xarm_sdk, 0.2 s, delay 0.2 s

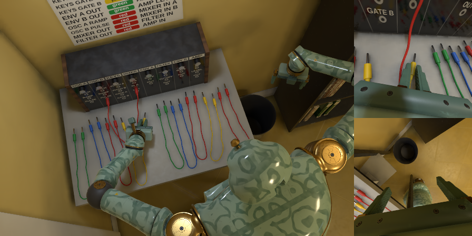R 414 -434 924, 0 -1 -100, -66 -75 1, 110. L 595 189 821, 65 -41 -64, -52 -86 2, 12. Base. Camera 20 225 2227, 34 -12 -93, -46 -89 -6
right.set_servo_cartesian([414.2, -434.5, 924.1, 179.6, -0.1, -41.5])
right.set_gripper_position(850)
left.set_servo_cartesian([594.5, 188.7, 820.9, 178.6, -50.1, -30.0])
left.set_gripper_position(94)
base.move(0.0, 0.0, 0.0)

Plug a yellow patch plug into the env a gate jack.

right.set_servo_cartesian([414.0, -434.3, 924.3, 179.6, -0.1, -41.5])
left.set_servo_cartesian([561.9, 208.5, 838.3, 178.7, -50.2, -30.1])
left.set_gripper_position(0)
base.move(0.1, 0.0, 0.0)
